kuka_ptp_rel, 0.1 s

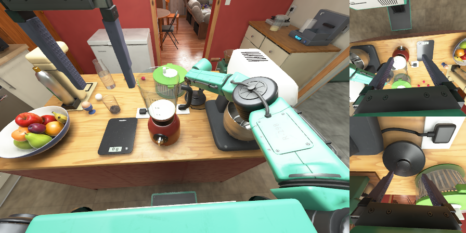R joints 93 9 -126 44 101 -49 45, 700 -159 986, 41 -4 -91, 11 99 0, 80. L joints 160 38 -121 91 -38 108 -133, 312 113 1351, 0 0 -100, 0 100 0, 80. Torso joints 854. Camera 129 -3 1479, 60 -3 -80, -5 -100 0

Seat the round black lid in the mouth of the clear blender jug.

R: PTP_REL {A1 -0.43, A2 -0.48, A3 -0.54, A4 -0.40, A5 -0.73, A6 0.53, A7 0.96}
L: PTP_REL {A1 -0.02, A2 0.04, A3 -0.02, A4 -0.02, A5 -0.04, A6 0.01, A7 -0.05}
